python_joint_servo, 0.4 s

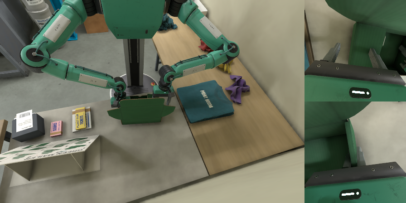R joints 80 30 -118 111 38 -67 102, 546 -112 23, 46 -1 -89, -2 -100 0, 9. L joints 69 41 -89 117 55 -77 78, 533 123 108, 28 -9 -96, -3 -100 9, 79. Torso joints 672. Base. Camera 957 -41 863, -50 13 -85, 13 99 8
right.servo_j([1.394, 0.532, -2.053, 1.941, 0.656, -1.161, 1.786])
right.gripper.move(0.009)
left.servo_j([1.211, 0.711, -1.550, 2.036, 0.965, -1.349, 1.357])
left.gripper.move(0.079)
torso.move(0.672)
base.move(0.000, 0.000, 0.000)

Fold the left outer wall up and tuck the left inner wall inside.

right.servo_j([1.389, 0.532, -2.058, 1.947, 0.623, -1.164, 1.796])
right.gripper.move(0.007)
left.servo_j([1.138, 0.628, -1.633, 2.026, 0.605, -1.387, 1.507])
left.gripper.move(0.065)
